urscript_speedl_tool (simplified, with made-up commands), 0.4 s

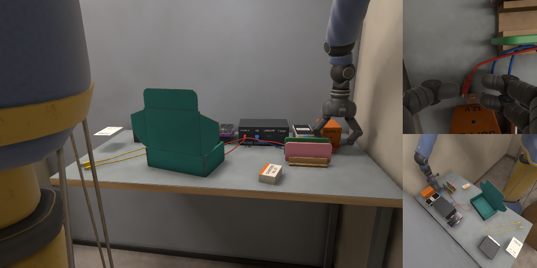R 474 368 931, 0 100 -1, -94 0 35, 28, tips 0 -26 159, 15 24 160, -15 25 160. Base. Camera 400, -1 31 95, 100 5 0

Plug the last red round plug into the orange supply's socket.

speedl(in_tool([0.015, -0.004, 0.004, 0.00, 0.00, 0.18]), a=5)
rq_move(208)
set_thumb([0.000, 0.000, 0.000])
set_index([0.000, 0.000, 0.000])
set_middle([0.000, 0.000, 0.000])
set_base([0.000, 0.000, 0.000])
